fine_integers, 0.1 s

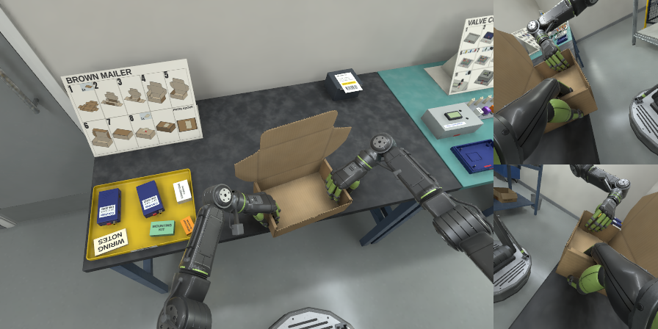R 516 -133 22, -25 14 -96, -12 98 18, 5, tips 18 36 124, 21 55 125, 4 56 124, -13 55 122, -28 61 109. L 483 121 37, -21 -20 -96, -15 97 -17, 9, tips 15 -38 127, 23 -62 127, 4 -62 129, -14 -62 125, -30 -62 111. Base. Camera 198 252 848, 53 -11 -84, -22 -97 -1
51593,-13339,2159,2046,-28860,-2394,457,1768,3583,12364,2078,5518,12465,418,5561,12444,-1290,5524,12216,-2804,6068,10859,48338,12139,3701,1903,-28930,2777,939,1476,-3779,12662,2334,-6221,12740,351,-6214,12862,-1402,-6239,12500,-2972,-6212,11052,0,0,0

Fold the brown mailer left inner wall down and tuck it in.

51084,-13598,670,1650,-28401,-2381,0,1673,5158,11774,2077,4851,12239,431,5363,12320,-1248,5222,12101,-2711,6045,10852,48417,12381,3669,2055,-28911,2781,51,1458,-4935,12363,2288,-5786,12636,375,-5848,12749,-1369,-6025,12451,-2788,-5685,10925,-4,12,1
